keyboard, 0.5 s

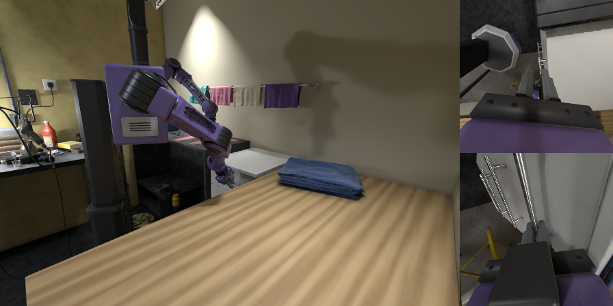R 14 492 1113, 41 81 42, 57 -58 57, 12. L -115 270 1228, 0 100 0, 90 0 44, 18. Base. Camera 1230, 0 26 97, 100 -1 0

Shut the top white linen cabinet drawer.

R> a2 r4 s2 z17
